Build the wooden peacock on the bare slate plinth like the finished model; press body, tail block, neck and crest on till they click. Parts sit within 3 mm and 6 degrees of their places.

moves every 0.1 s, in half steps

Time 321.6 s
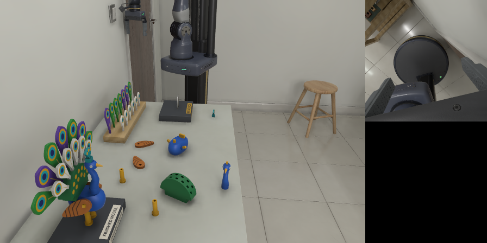C527 R435581681500600500414500551110e502489720

hold
R507506489500502500500
R521516473500506500500
R537528451500510500500
R552538432500514500500
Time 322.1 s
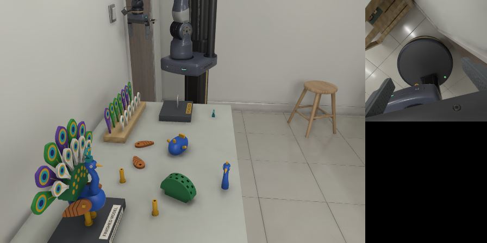C527 R441585674500600500417500555110e501489720

R563546418500518500500
R569550412498522501500
R571552410498526499500
R569552410498528499500
R569552410498528499500
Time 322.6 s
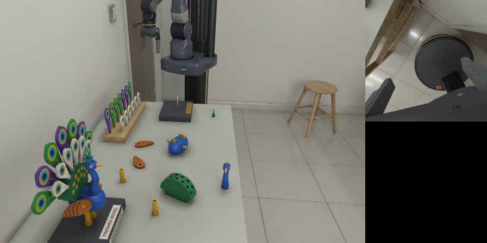C527 R459599650500600500431500572110e494489710

R571552410498530499500
R571552410499530498500
R569550410500530500500
R569550410498530501500
R569552410498530499500
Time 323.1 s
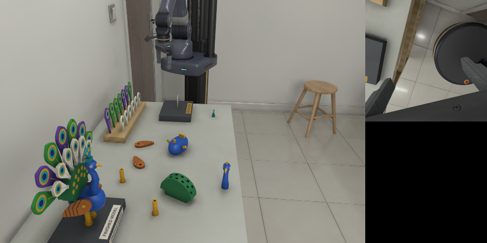C527 R478613626499600501453499589110e492494688

R569552410498530499500
R570552408498530499500
R569552410498528499500
R567552411498526499500
R567552411498526501500
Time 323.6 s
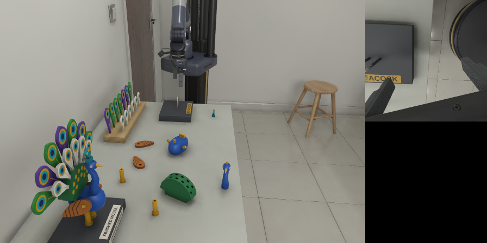C527 R497627602500600500478500598110e497507664

R567552413498524501500
R558546424498518499500
R549540435499514498500
R529526458
R512510484
